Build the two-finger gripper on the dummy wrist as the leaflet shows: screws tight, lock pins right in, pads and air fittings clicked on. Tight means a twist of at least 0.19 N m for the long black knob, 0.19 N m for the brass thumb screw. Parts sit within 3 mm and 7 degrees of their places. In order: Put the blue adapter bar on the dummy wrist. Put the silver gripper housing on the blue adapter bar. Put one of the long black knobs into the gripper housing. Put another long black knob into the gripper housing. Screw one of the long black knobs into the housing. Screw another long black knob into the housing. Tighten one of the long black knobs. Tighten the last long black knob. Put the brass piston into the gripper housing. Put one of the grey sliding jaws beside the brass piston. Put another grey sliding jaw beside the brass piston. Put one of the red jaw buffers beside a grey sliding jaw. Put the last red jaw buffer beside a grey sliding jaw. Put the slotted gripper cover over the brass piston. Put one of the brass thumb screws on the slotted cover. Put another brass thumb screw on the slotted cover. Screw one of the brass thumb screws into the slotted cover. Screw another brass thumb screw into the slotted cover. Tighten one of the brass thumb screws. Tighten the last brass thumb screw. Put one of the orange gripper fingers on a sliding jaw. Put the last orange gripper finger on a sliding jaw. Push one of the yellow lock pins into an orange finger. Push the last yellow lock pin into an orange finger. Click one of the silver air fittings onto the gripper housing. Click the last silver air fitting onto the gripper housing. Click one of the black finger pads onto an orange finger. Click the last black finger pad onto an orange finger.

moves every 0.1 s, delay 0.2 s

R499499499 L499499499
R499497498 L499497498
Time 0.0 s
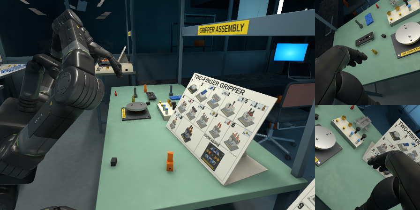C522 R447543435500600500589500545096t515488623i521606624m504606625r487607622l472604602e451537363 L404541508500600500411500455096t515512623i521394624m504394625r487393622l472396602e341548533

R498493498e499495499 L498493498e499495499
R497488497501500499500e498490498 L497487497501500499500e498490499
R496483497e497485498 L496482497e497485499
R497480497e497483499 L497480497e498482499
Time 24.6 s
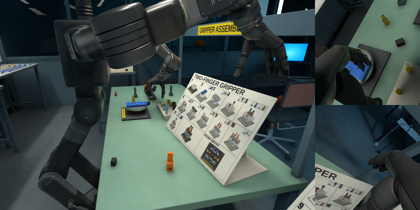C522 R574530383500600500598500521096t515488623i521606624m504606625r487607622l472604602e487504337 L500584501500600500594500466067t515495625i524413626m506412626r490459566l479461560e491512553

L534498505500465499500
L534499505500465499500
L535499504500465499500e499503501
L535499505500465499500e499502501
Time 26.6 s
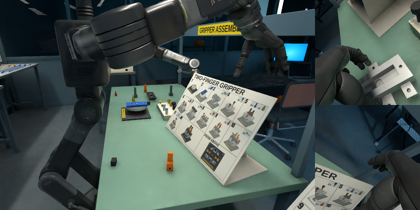C522 R574530383500600500598500521096t515488623i521606624m504606625r487607622l472604602e487505337 L560597509499600500473500596067t515495625i524413626m506412626r490459566l479461560e488525556

hold
hold
L499499501
hold
L499499501
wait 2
L498507500e501501497
L498514500500500499500
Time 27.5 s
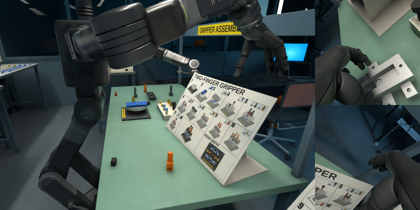C522 R574530383500600500598500521096t515488623i521606624m504606625r487607622l472604602e487505337 L561597509500600500473500596067t515495625i524413626m506412626r490459566l479461560e488525556

L498516501
L499511501
L499506501
L499501500
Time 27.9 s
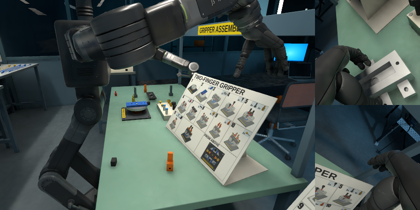C522 R574530383500600500598500521096t515488623i521606624m504606625r487607622l472604602e487505337 L560602509500600500473500596067t515495625i524413626m506412626r490459566l479461560e488526555

L498499500
Lt500498500i499502500m500503500
Lt500496500i499505500m500505500
Lm500505500
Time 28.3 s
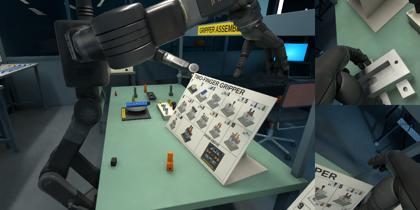C522 R574530383500600500598500521096t515488623i521606624m504606625r487607622l472604602e487505337 L560603508500600500473500596067t515495625i524413626m506412626r490459566l479461560e488528555

Lt499496500i500504500m500505500
Lt499496500i500505500m500505500
Lt500496500m500505500
Lt500496500i500505500m500505500
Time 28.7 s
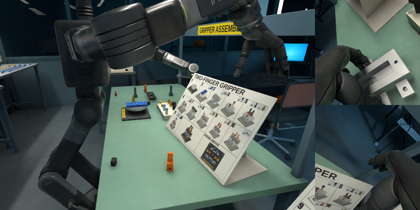C522 R574530383500600500598500521096t515488623i521606624m504606625r487607622l472604602e487505337 L560603508500600500473500596057t515490625i523418626m506418626r490459566l479461560e488528555

Lt500496500i500499500m500500499
Lt500496500
Lt501489498i500506499m500507498r500500499l500500499
Lt502477496i499515498m500514497r500500497l500500497
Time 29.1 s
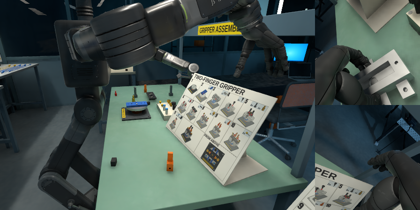C522 R574530383500600500598500521096t515488623i521606624m504606625r487607622l472604602e487505337 L560603508500600500473500596052t515487625i523420626m506420625r490459566l479461560e488528555

Lt503468491i499520496m500520495
Lt502468492r500500497
L499496501t502467491i498520496m499519495r500500497l501499498
L499493501l501499498
L499487501t503466491i498519497r500500497l501499498
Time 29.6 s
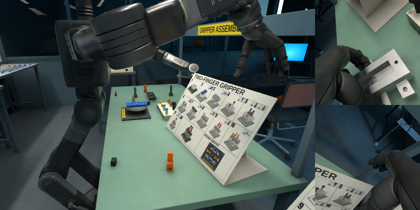C522 R574530383500600500598500521096t515488623i521606624m504606625r487607622l472604602e487505337 L560603508500600500473500596048t515484624i524422625m507421625r490460563l479461557e488528555

L499480501r500500497l500500498
L499470500
L499462500i499518496r500499497l500500498
L499457500e500475507
